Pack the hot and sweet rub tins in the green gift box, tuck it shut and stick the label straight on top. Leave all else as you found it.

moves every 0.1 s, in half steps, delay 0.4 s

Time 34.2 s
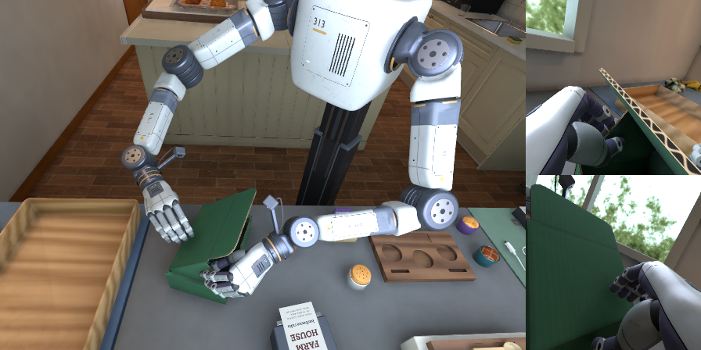C544 R464647353551575458530439427064t515507624i521586626m504586625r488587622l472589609e447592460 L481641323415552509525525593000t515461624i521448626m503451625r487453621l472451609e609619359

Ri501500499
hold
R501502502i501501500
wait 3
Ri500499500 Lt499473487i498519491m502510495
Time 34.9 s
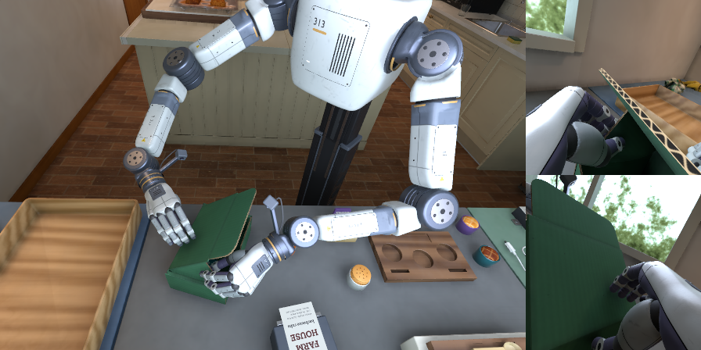C544 R464648353550575458530439427064t515507624i521586625m504586625r488587622l472589609e447592460 L481641323415552509525525593000t515461624i521448626m503451625r487453621l472451609e609619359

L500502500t499489496i499507497m501504498r500501500
L502502499t500501500i500499500m500499500r500499500l500499500
Lt500503500i500497500m499497500r500497500l500497500
L502500499t500504500i500496500m499495500r500496500l499495500
Lt499509500i500488501m500488500r500485501l499486501
Lt499507500i500492499m501489499r500488500l500489500
L503498500t500502500i500496499m501493499
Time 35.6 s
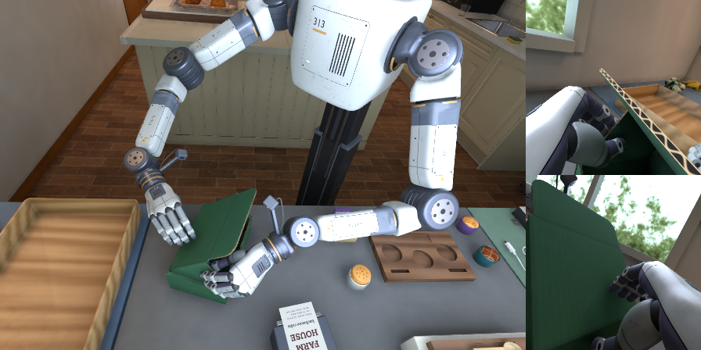C544 R464648353550575458530439427065t515507624i521587625m504586625r488587622l472589609e447592461 L481642323415552509525525593001t516463624i521446626m503449626r487451621l472450609e609619359

L514490498t500499500m501498500l501497499
L531482496r500499500
L546472494497504500500
L555464496496508498500i500501500m500501500e563458466
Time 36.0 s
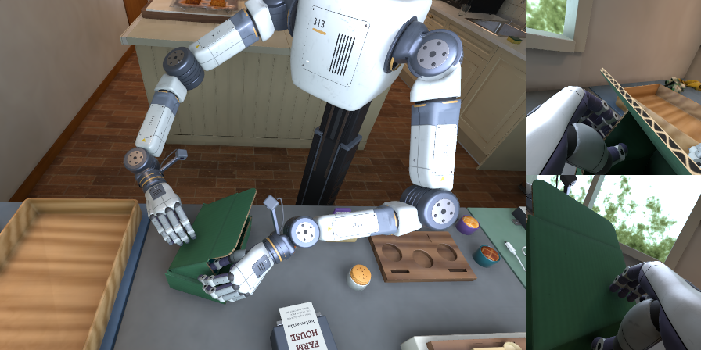C544 R464648353550575458530439427065t515507624i521587625m504586625r488587622l472589609e447592461 L482641323415553509526525593018t515470624i521437625m504437625r487438621l472437609e609619359

L568450502493516495500
L576438511489522494500
Ri500498500 L579428526485528492500
L572424543485532492500
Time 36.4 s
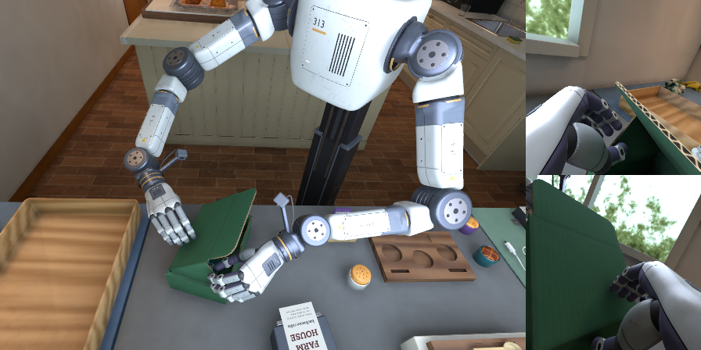C544 R464648353550575458530439427065t515507624i521587625m504586625r488587622l472589609e447592461 L489637323416553510528527592017t515469624i521437625m504437625r487437621l472436609e618614356

L559424555484534490500
L541430565482536492500
L515438575481536493500
L494446578480534496500
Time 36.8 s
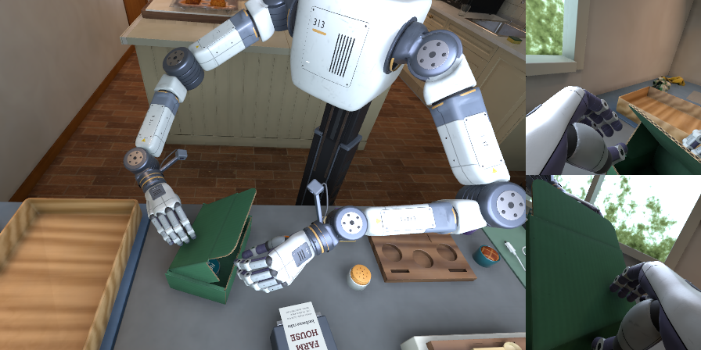C544 R464648353550575458530439427065t515507624i521586625m504586625r488587622l472589609e447592461 L504624327421558518543533584016t515469624i521438625m504438625r487437621l472436609e634597346

L480458568485528498500
L480472553489520499500
L485486529494510500500
hold
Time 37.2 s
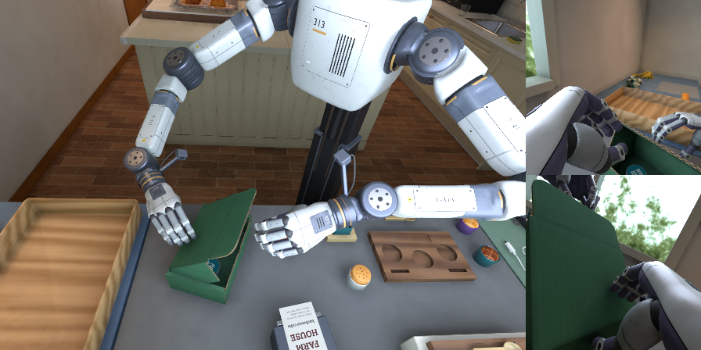C544 R464648353550575458530439427065t515507624i521586625m504586625r488587622l472589609e447592461 L509612341429565528562540567016t515469624i521438625m504438625r487437621l472436609e640581341

L500500500
Ri500498501
hold
hold
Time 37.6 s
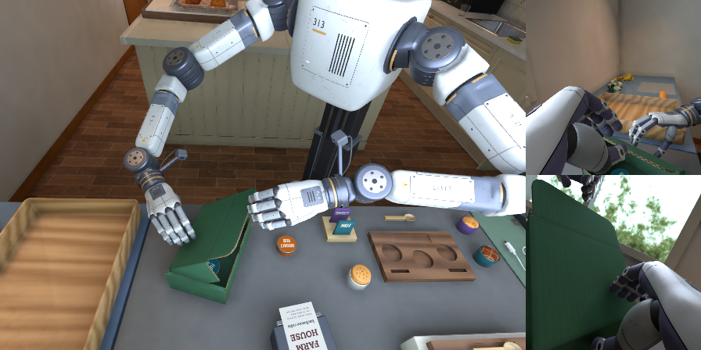C544 R464648353550575458530439427065t515507624i521586625m504586625r488587622l472589609e447592461 L506608348432567530568543559016t515469624i521438625m504438625r487437621l472436609e637579338

Ri500499500 L499514498t500496500i500504500m500505500r500504500l500505500
L499526498500502500500
L494528502t500496500i500504500m500505500r500505500l500505500e490512501
L490520504t500496500i500504500m500505500r500505500l500505500
L484516503t500496500i500504500m500505500r500505500l500505500
L487516501t500496500i500505500m500505500r500505500l501505500
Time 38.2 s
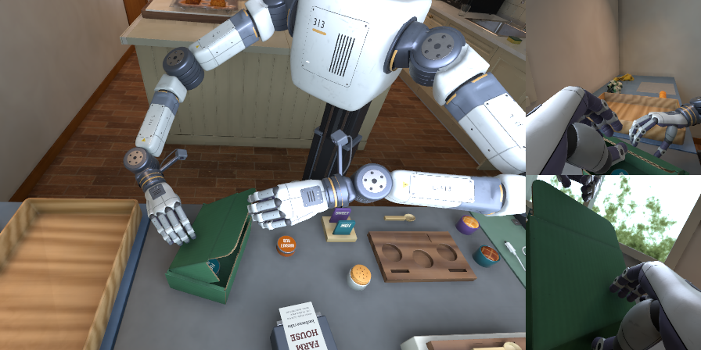C544 R464647353550575457530439427064t515507624i521586626m504586625r488587622l472589609e447592461 L506610348432567530568543559012t515467624i521440625m504441625r487439621l472438609e637581339

Ri500499499 L497520500t500496500i500505500r500504500
L508528501t500496500i500504500m500500501
L514532498t500494498i500503499m500499501
Rt501501500i501500500 L514534495t502479491i499511495m500503498
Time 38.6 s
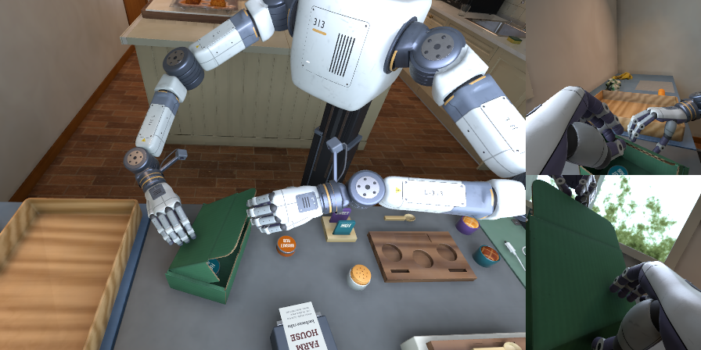C544 R464647353550575458530439427064t515507624i521586626m504586625r488587622l472589609e447592461 L504613349432567531569543559000t515462624i521445625m504448625r487446621l472445609e635583338

L510538496t504467483i498518491m500507496
Ri500501500 L507540496t504466481i498520490m501508496
R499500498501500502500t502501500 L506540498t505471483
R502502499 L503544500m501509496r500504500l500504500
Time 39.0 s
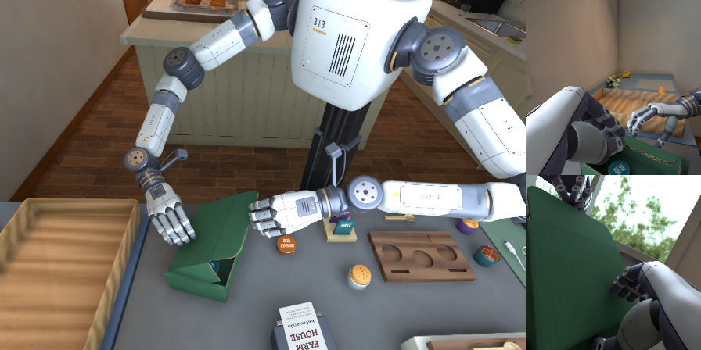C544 R464648354550575458530439427064t514507624i521585625m504586625r488587622l472589609e447592461 L506618349432567531569543559000t516459624i521448625m504451624r487449621l473447609e637585341

Rt504503501 L496544501
R504504499500500500500 L490548504
R506504498t507505501 L483548505
Rt509507501 L474550507
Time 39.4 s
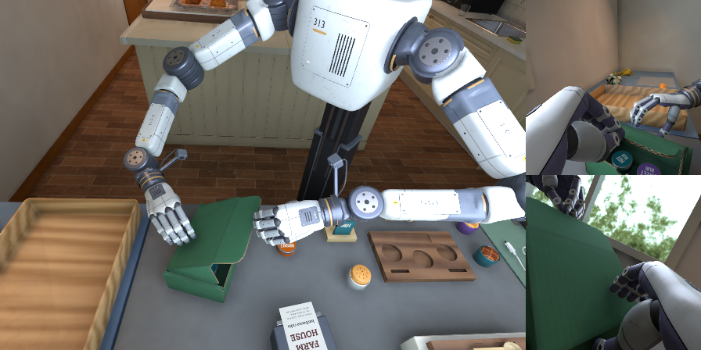C544 R464647354549576458531440426066t512505624i521586625m504586625r488587622l472589609e447592461 L508624348432567531569543559000t515452622i521450625m505452624r487449621l473447609e638589344

R509506495499500498500t512509502 L465548509
Rt516511502 L460544512
Rt519514502 L457540514
R520504493t521516502 L461534513
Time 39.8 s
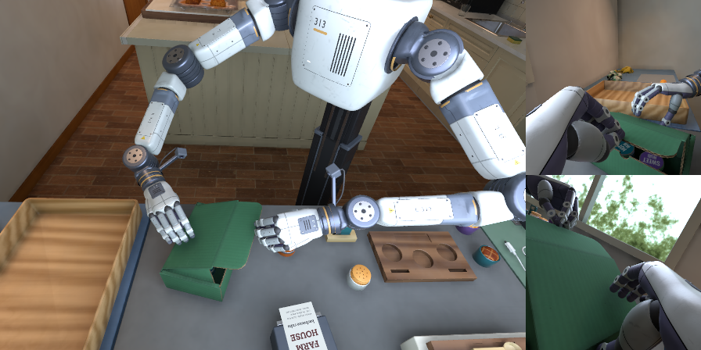C544 R463647354548577458532441426070t507501623i521586625m504586625r488587622l472589609e446591461 L508632348432567530568543559000t513452622i520451625m504453624r487453621l473451609e637595347

Rt517510502i500497501m500499500r500496500l500497500 L471522509t506474485i498516492m501507494
Rt511517502i500491501m500496500r500493500l500493500 Lt506476487i498515493m501506494
Rt504517500i500487500m500495499 L489502502t504485494i499509497m501503498r500496500l500496500
Rt500515500i500493500r500504500l500504500 Lt505480490i498511495m502505497
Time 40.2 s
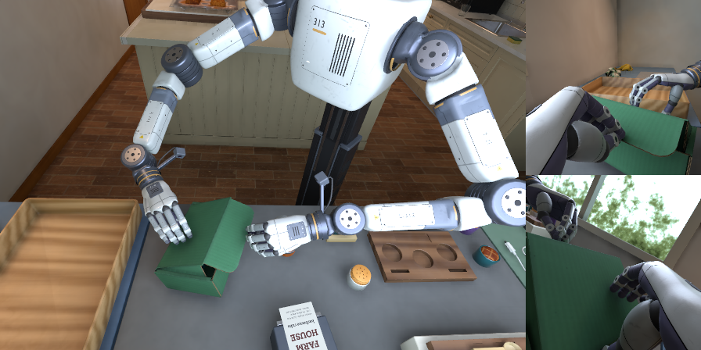C544 R461647354547578458533441426072t505499623i521586625m504586625r488587622l472589609e446591461 L502639349432566531568543559000t513453622i521451625m503453626r487453621l473451609e632601349

Rt501515499i500496500 Lt505483493i498509496m502505498r500497500
Rt502511499i500499500m500501500 Lt504486494i497507497m501504498
Rt502505499i500502500 Lt503484492i496507497m501506497
Rt503499500i500504500m500503501 Lt503487494i497507497m501505497
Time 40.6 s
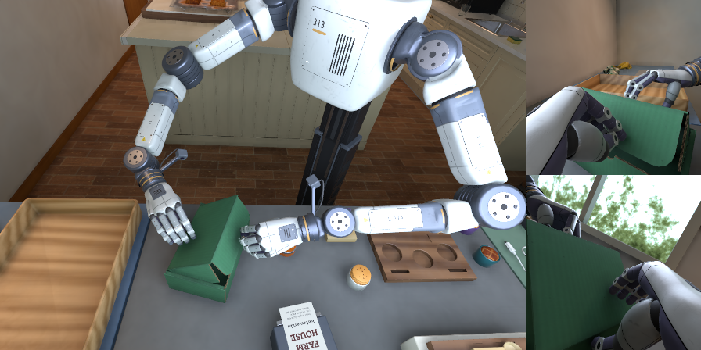C544 R464648353548577458532440427056t514510625i521580625m504582625r488581622l472583609e446592461 L500641350432567531569543559000t513451622i522453624m503451625r487451621l473449609e630603349

Rt503497500i500505500 Lt503488494
Rt503491500i500506500m500503500 Lt502491495i498506498m500504498
Rt504490500 Lt501494496i499504499m500503499
Rt504491500 Lt501498498i500501500m500502500
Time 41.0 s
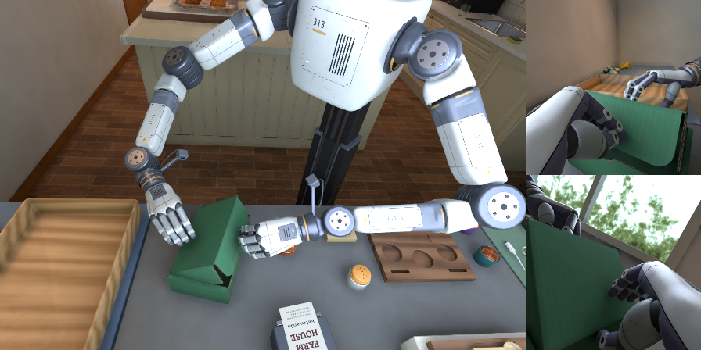C544 R464648353548577458532440427050t512516624i521579625m504582625r488587622l472589609e447592461 L500641350432567531569543559000t514449622i523453624m504450625r487449621l473447609e630603349

Lt500506501i501497501m500500501
Lt499506501m500499501
Lt499504500i501496501
Rt502500500 Li502496501m499498500
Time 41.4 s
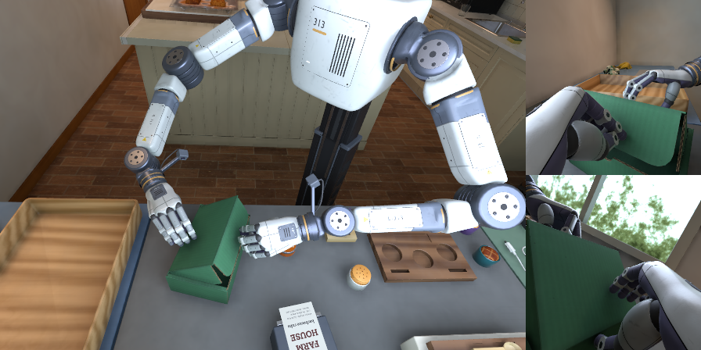C544 R464648353548577458532440427064t514507624i521586625m504586625r488587622l472589609e447592461 L500641350432567531569543559000t513450621i522453625m503450625r487449621l473447609e630603349

R500502500501500502500t502501501 L494504502500498500500t498503500m499498501
R501502502501500504500 L488510505500494500500t498503500
R503502500501500507500t502502500 L487516506500492500500i502494502
R504502499499502508500t502502500 L488520505t498503500i503494502
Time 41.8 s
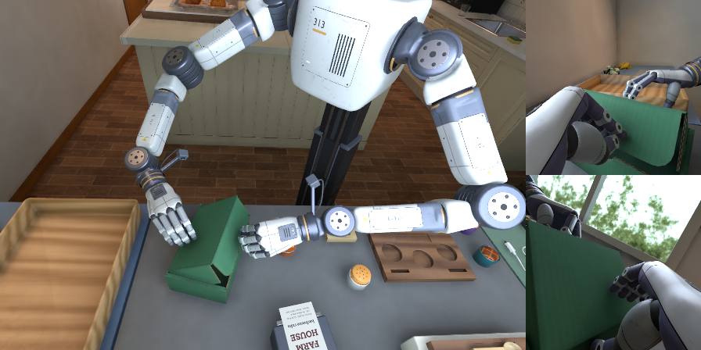C544 R464648353548577458532440427067t515504624i521586625m504586625r488587622l472589609e447592461 L500641350432567531569543559000t513453621i523454624m503451625r487449621l473447609e630603349

R506502498502502514500t502502500 L493520504m499497501
R509502498504502520500t502503500 L496520501t497503500
R510502496504502526500 L498518501
R511504498504502529500 L500514500t497503500i503493502
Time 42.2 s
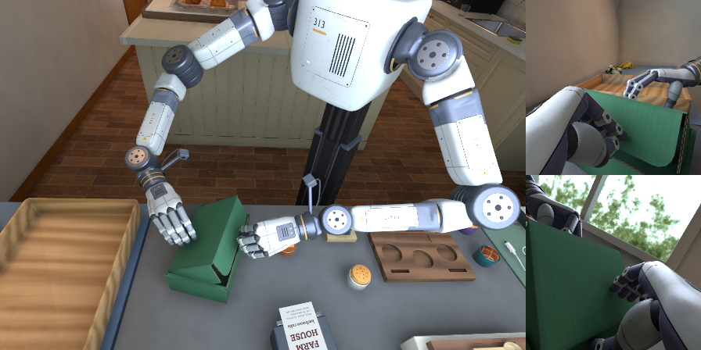C544 R464648353546579458533441426066t515505624i521587625m504586625r488587622l472589609e446591461 L498642350431567528567543561000t513453620i523454624m503451625r487449621l473447609e628607352

R511506498505500530500t501503500 Lm500499501
R513508497505500530500t501503500 L497502500
R510510496506500524500
R509510498i501499500 Lt500501501i503492503
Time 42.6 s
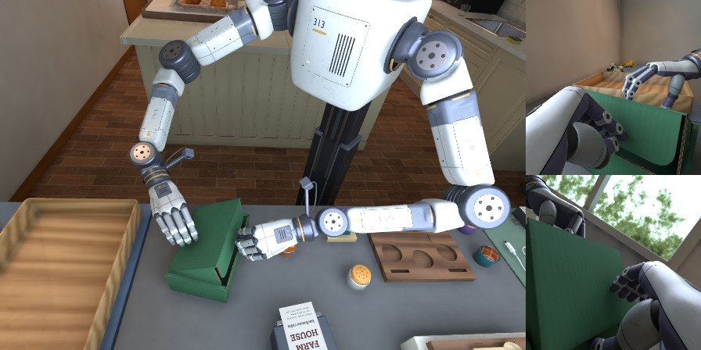C544 R465648353534585459540447425065t516506624i521587625m504586625r488587622l472589609e443586463 L498646350431567528566543561000t511455620i523455624m502449626r487449621l473447609e628609354

Rt500503500 Lm501501499
R504510499503500503500 Li503492503
Ri502499501
hold
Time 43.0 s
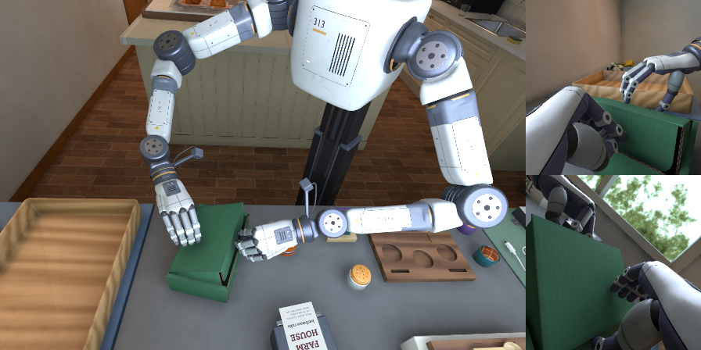C544 R466648353519590461547456423064t516507624i520587625m504586625r488587622l472589609e441581462 L498647351431567528566543561000t510456619i523457623m502448627r487449621l473447609e628609354

Rt500502501i502498501 L500498497
R509512498505498509500 L513492497t500506502i503488504m499497500r500495501l499495501
R510514496506498519500 L529486493500498500500t500517502i503478505m498486501r500485501l500490501
R514514495507500526500t500501500 L537482491497492497500t500524501i503475504m499485500r500482501l499484500
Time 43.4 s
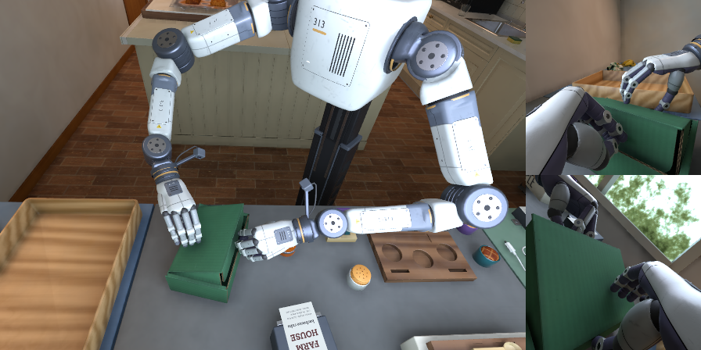C544 R466648353518590460547457423063t515508624i520587625m504586625r488587622l472589609e441580462 L498647351431567528566543561000t510456620i523456623m503448626r487449621l473447609e628609354

R516516497508500530500 L536484490495486494500t501518501i501479502m500487500r500488500l500485499e535486507
R516516497508500533500 L530488489489476491500t502509501i500480499m500491500r501495499e527496513
R511514498508498536500t501500500 L526490488487468488500i499490497m500494499r500495499l501494500e520508523
R510512499508498533500i501498500 L525494486485462486500t502500501i498496498m500497499e509520529
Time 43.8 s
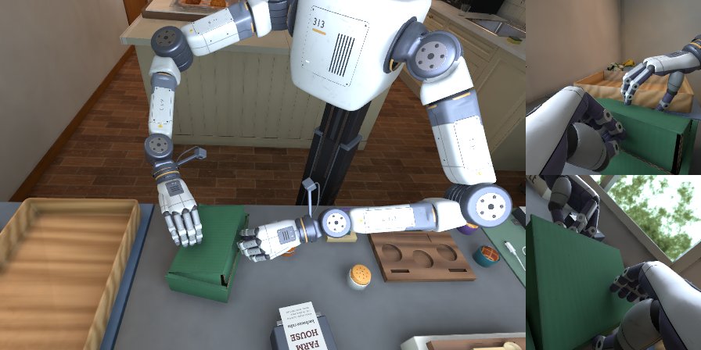C544 R466649353512592462550461423063t515508625i521586626m504586625r488587622l472589609e440576460 L502645350431567528566543562009t510467622i524446627m501439627r487439622l472440610e632607354

R507512499508500530500t501499499 L521496482485462486500m501499499
R507512499507500526500 L520500477485462486500t502499501i498502500
R504514502507500523500 L517502471485462486500m502500500
R503516500507498517500t501500500 L516504470485462486500
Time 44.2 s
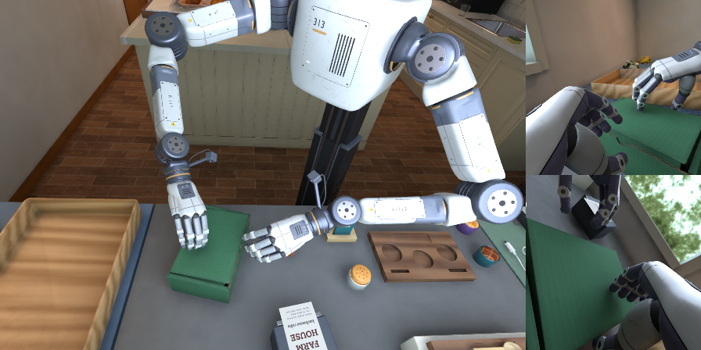C544 R468651352492593465557475422062t515509625i521586626m504586625r488587622l472589609e440563451 L507643347432573511558543569039t512480623i524425626m501428626r487429622l472426609e636608358

R498516501506500513500 L516504470485462486500
R494498502i502499500 L515504471485462486500
R487476503505500503500 L515504471487460485500t501500500i499500499e464534526
R474452507505498490500i502498500 L515502471485462486500
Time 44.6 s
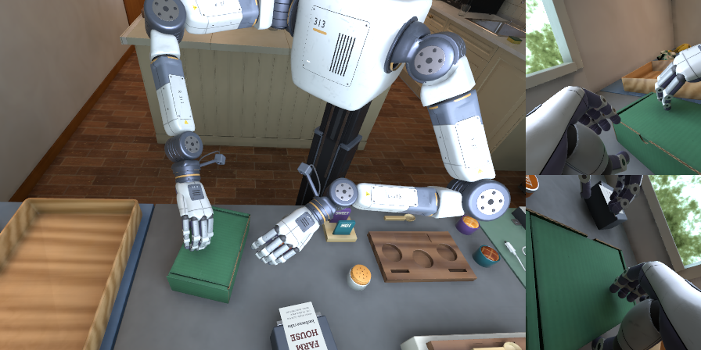C544 R468650352478592467560486421064t515507624i520586625m504586625r488587622l472589609e444552441 L512643342439579487543546578037t514479624i522427626m503427625r487427622l473425609e634614364

R462438515503498479500t499500500 L517498474485462486500
R456448523501498467500i499501500 L518500479485462486500
R452464527500498463500 L517500480485462486500
R447474528498498459500 L516502476485462486500
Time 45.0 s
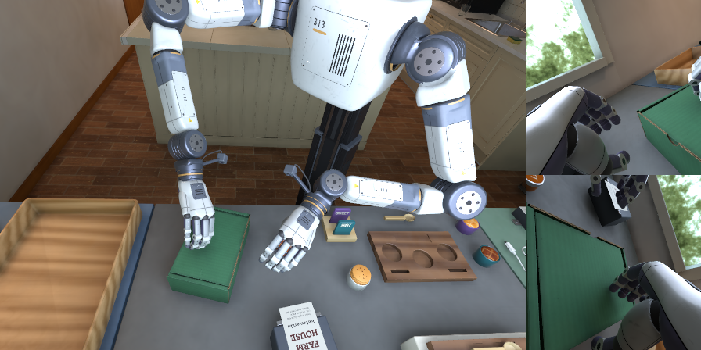C544 R467648353475592469560489421063t516507624i522585625m504586625r488587622l472589609e444546442 L516644336453581466527550582037t514479624i521428625m504427626r487427622l473425609e628620369

R449478526500498457500 L516502473485460486500
R455480524500498460500 L516500473485460486500e444518515
R465484520499496466500 L519498476485462486500e444514509
R478490514500498479500 L519500476487462485500e446512508
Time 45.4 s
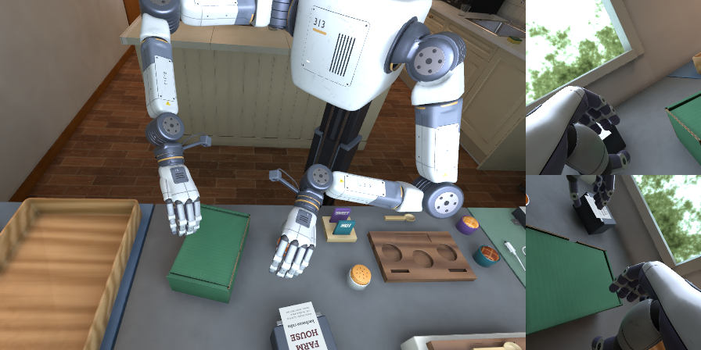C544 R460638357495595469558477422063t515507624i521586625m504586625r488587622l472589609e436556459 L520644331471581449511556582037t515479624i521428625m504427626r487427622l473425609e619626375

L519502476487462485500e444510509
L514500477487464485500
R502500499500500500500 L514500480488470489500
L508500488492480494500
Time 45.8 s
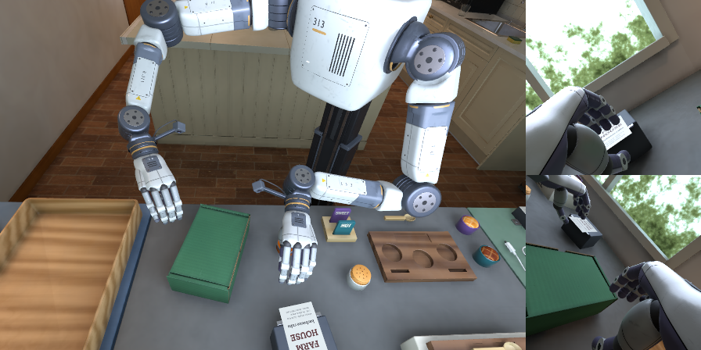C544 R452635362519593469552463423064t515507624i521586625m504586625r488587622l472589609e435564467 L524643325493577436496563577037t515479624i521427625m504427626r487427622l473425609e609629377

hold
R500500500
hold
hold
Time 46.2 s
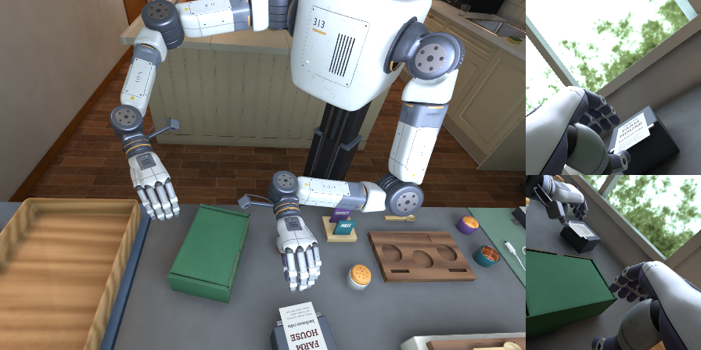C544 R452634362521593469551463423064t515507624i521586625m504586625r488587622l472589609e435564467 L528643321514571431485570570037t515479624i521427625m504427626r487427622l473425609e600630378

Rt500506500i500495500m500495500r500496500l500497500 L505516485
L508530469
Rt500506500i500495500m500495500r500495500l500497500 L513542457
Rt500505500i500495500m500495500r500495500l500496500 L510540457
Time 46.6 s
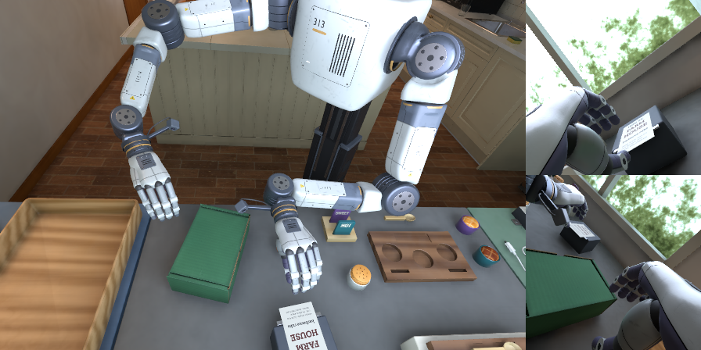C544 R452634362521593469551463423064t515507624i521586625m504586625r488587622l472589609e435564467 L528643321516571431484571569037t515479624i521427625m504427626r487427622l473425609e600630378

Ri500495500m500495500r500495500 L510530462
Rt500504500i500495500m500495500r499495500l500497500 L508516469
Rt500503500i500495500m500496500r499495500l500497500 L504504480
Rt500504500i500495500m500496500r500494500l500497500
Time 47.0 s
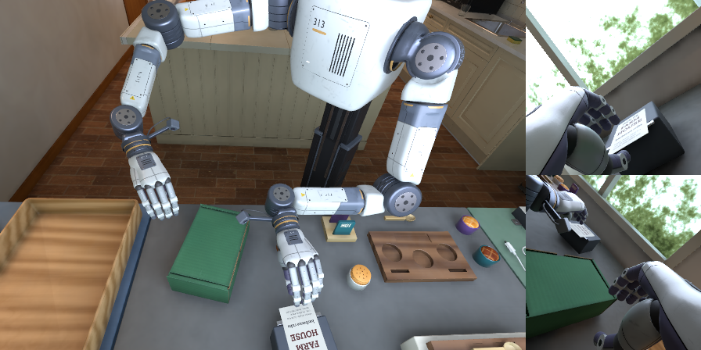C544 R452634362521593469551463423050t515514624i521580625m504580625r488581622l473584610e435564467 L530650314516571431484571569037t515479624i521427625m504427626r487427622l473425609e601629377

Ri500495500m500496500r500494500l500497500
Rt500504500i500495500m500496500r500494500l500497500
Rt500504500i500495500m500496500r500494500l500497500
Rt500504500i500495500m500496500r500494500l500497500
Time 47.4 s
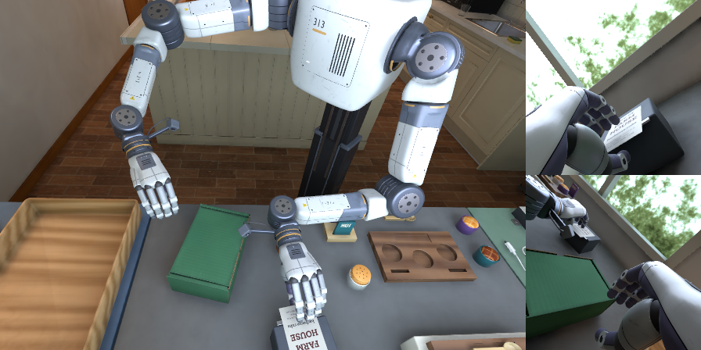C544 R452634362521593469551463423040t515519624i521573625m504574625r487574622l473579610e435564467 L531652309516571431484571569037t515479624i521427625m504427626r487427622l473425609e601629376

Rt500504500i500495500m500496500r500494500l500497500
Rt500504500i500495500m500496500r500494500l500497500
Rt500504500i500495500m500496500r500494499l500496500 Lt500499500i500501500m500503499r500502500l500501500
Rt500504500i500495500m500496500r500494499 Lt500496500i500504500m500506499r500505500l500504500
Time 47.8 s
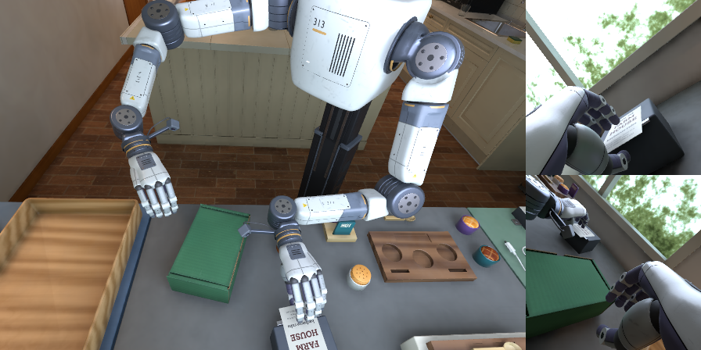C544 R452634362521593469551463423029t515523624i521567625m504568625r487567622l473576610e435564467 L531652310515571431484571569037t515479624i521427625m504427626r487427622l473425609e601629376

Rt500504500i500495500m500496500r500494500l500496500 Lm500505500
Rt500504500i500495500m500496500r500495500l500495500 Lt500496500i500504500m500504500r500505500l500504500
Rt500504500i500494500m500496500r500495500l500495500 Lt500497500i500504500m500504500r500505500l500505500
Rt500504500i500494500m500495500r500495500l500494500 Lt500497500i500504500m500505500r500505500l500505500
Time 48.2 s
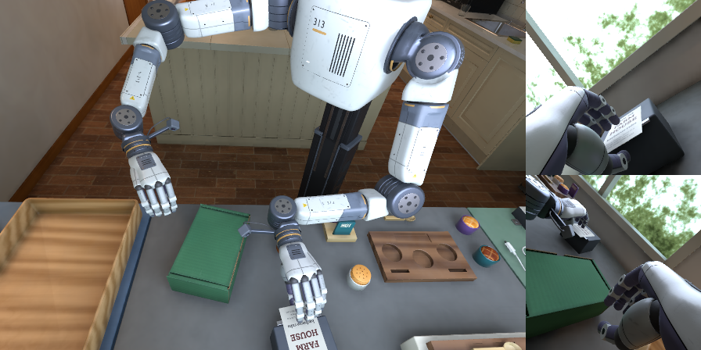C544 R452634362521593469551463423019t515528624i521560625m504563625r487559621l472571610e435564467 L531652310515571431484571569033t515478624i521429625m504430625r487429622l473427609e601629376

Rt500504500i500495500m500495500r500497500l500494500 Lt500497500i500504500m500504500r500505500l500505500
Rt500504500m500495500l500494500 Lt500497500i500504500m500504500r500505500l500506500
Rt499505500m500495500l500494499 Lt500497500i500504500m500505500r500505500l500506500
Rt499505500m500496500l500493499 Lt500496500i500504500r500505500l500506500
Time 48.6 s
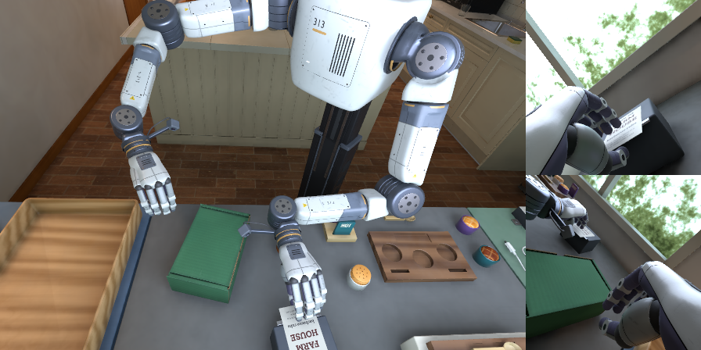C544 R452634362521593469551463423008t515533624i521554626m504558625r487552622l472565610e435564467 L531652310515571431484571569023t515473624i521434625m504436625r487435622l472433609e601629376

Rt500505500m500497500l501494500 Lt500502500i500504500m500505500r500505500l500506500
Rt500505500 Li500504500m500505500r500505500l500506500
Rt501506498i499496498m500498499 Li500505500m500505500r500505500l500505500
Rt502515494i499491496m501496498l500499500 Li500505500m500505500r500504500
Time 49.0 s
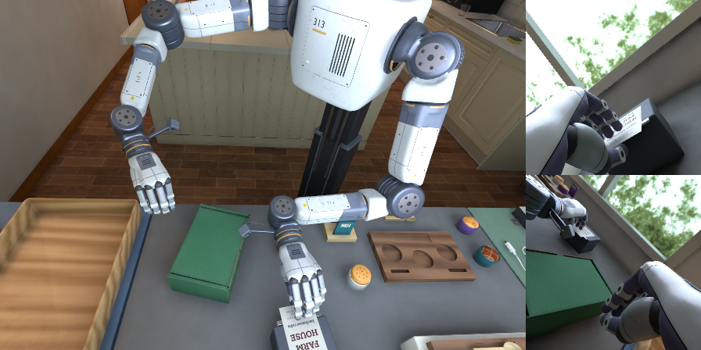C544 R452634362521593469551463423000t515538624i521551626m504552625r487551622l472557609e435564467 L531652310515571431484571569014t515470624i521439625m504441625r487442622l472440610e601629376

Rt502515494 Li500505500
Rt501508497i500495498m500498499 Lt500497500i500504500m500501500r501502500l500502500
Rt501502499i500497499m499500500 L500502500t501491499i500502499m501502499r500503500l500503500
Rt500501499i500497499m500499500
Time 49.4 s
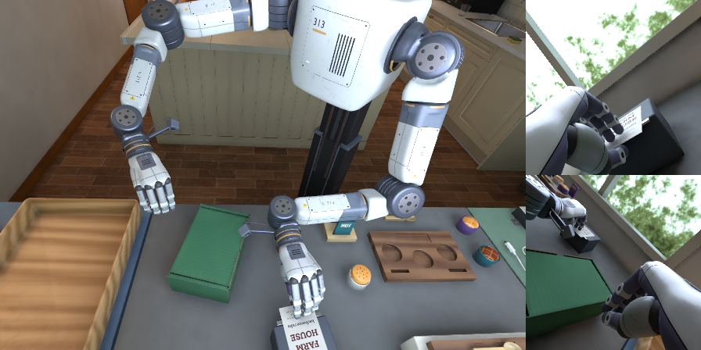C544 R452634362521593469551463423000t515542624i521551625m504549625r487551622l473553609e435564467 L531652310515571431484571569012t515473624i521445625m504447625r487448622l472447610e601629376

Rm501500500 Lt501492498r500502500
hold
hold
hold
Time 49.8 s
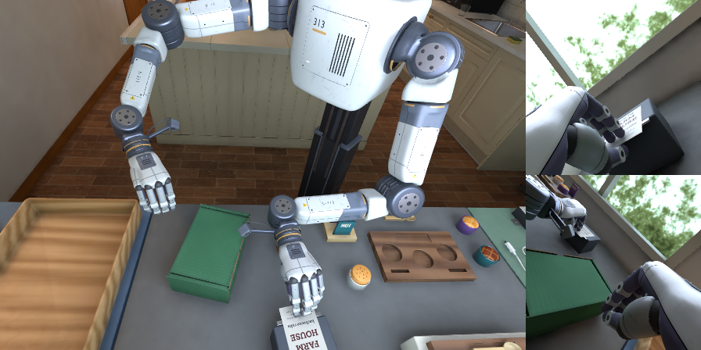C544 R452634362521593469551463423000t515542624i522551626m504549625r487551622l472553609e435564467 L531652310516570431484571569007t515470624i521448625m504447626r487451622l472449610e601629376

Rt501504500i499497499m499500500
Lt500495499i500501499r500501499
Lt500493498i500502499m500503498
Lt500492498r501502499
Lt501490498i500503499m500505498l500501500
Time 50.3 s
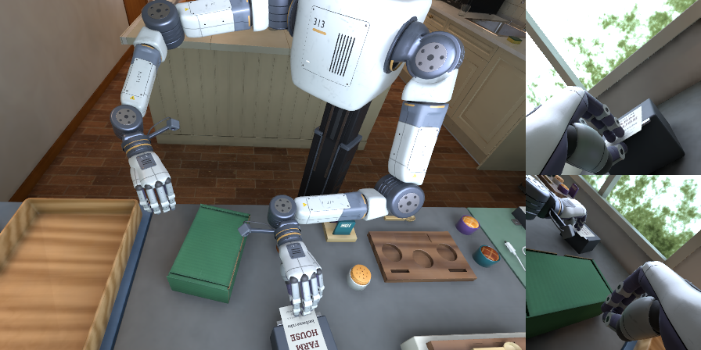C544 R452634362521593469551463423000t515541624i522551625m505550625r487551622l472553609e435564467 L531651310516570431484571568006t515468623i521448625m504447626r487451622l472450610e601629376

Rt501503499 Lt501490498i500504499
Rt500502499i500497499 Lt501489497i499505499m500506498
Lt501488497i499506498m500508497
Lt501487496i499507497r500503498
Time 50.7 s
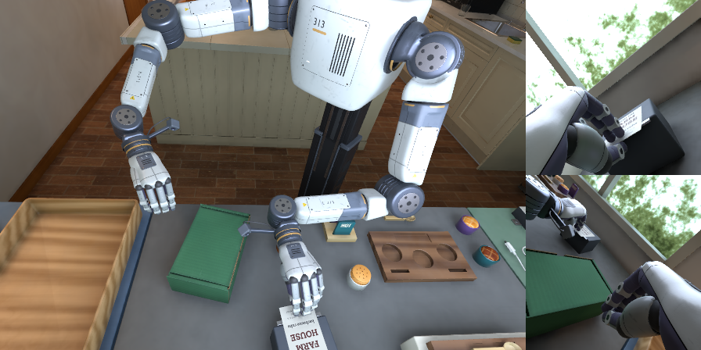C544 R452634362521593469551463423000t515542624i521551626m504550625r487551622l472553609e435564467 L531651310516570431484571568004t515467623i521449624m504447626r487451622l472450610e601629376

Rt501503499 Lt502486495m501508496
Ri499497499 Lt502486495i500507497m501509496
L502500496t502485495i500508497
L502484496t502485495i499509497
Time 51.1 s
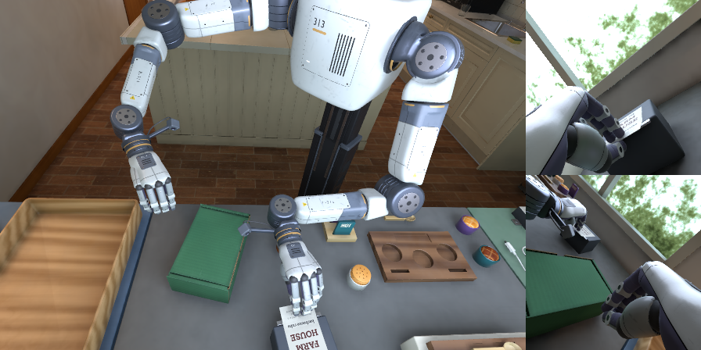C544 R452634362521593469551463423000t514541624i522551626m504550625r487551622l472553609e435564467 L530651310515570430484571568002t515465623i520450624m504447626r488451622l472451610e601629376

L502466493
L502448499t502483494i499512495m501509496r501503499e504494483
Ri500497499 L499436508t503482493i500513494m501509496
L496428520t503482493i499514494
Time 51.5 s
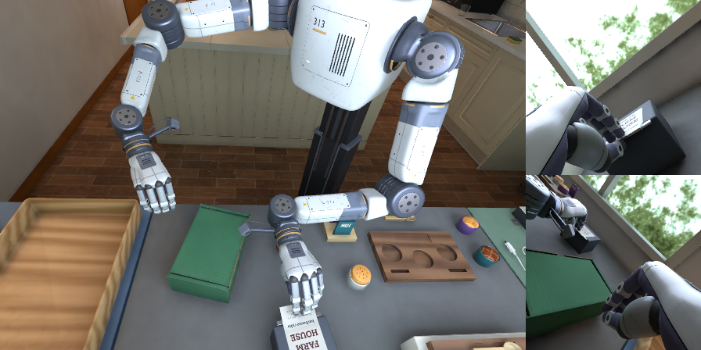C544 R452634362521593469551463423000t515542624i521551626m504550625r487551622l472553609e435565467 L531650310516570430484571568000t515463623i521450624m504448626r487451621l472451610e601629375

L494424527
L489422533500502500500t501480491m500510494e483508520
L485428540500508500500t502478491i493512494e483516539
L479448540500522500500t502477490i493513493m502511494r500501500e500516543
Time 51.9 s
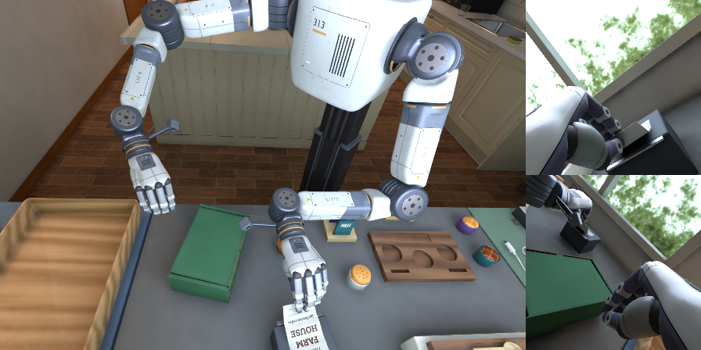C544 R452634362521593469551463423000t515542624i521551626m504550625r487551622l472553609e435565467 L531641310515571431484571569000t516461623i524451625m504451626r488454620l472451610e602628373

L475470535499534498500t502476489i494515492m503511493
L474486528499540498500
L473496524500542500500t504475488i497518491m499511494r500501499
L472500522500544500500
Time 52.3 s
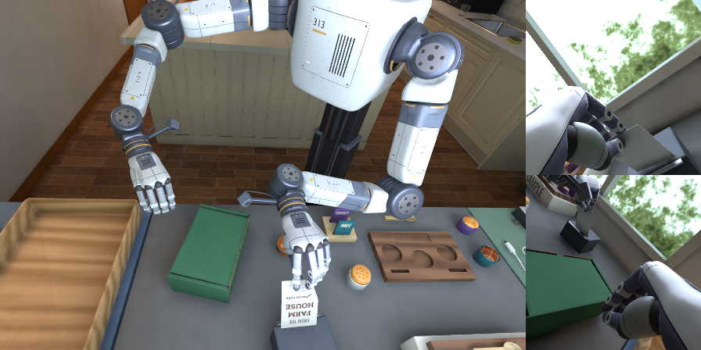C544 R452634362521593469551463423000t515542624i521551626m504550625r487551622l472553609e435564467 L528626317513571431486570570000t516461623i525452625m502451626r488454620l472451610e600630378

L472500522500544500500t505473487i499518490
L472500522500544500500
L473500521500544500500t506472486i498519490m498512493
L473500521500544500500t506471485i498520489e548472463
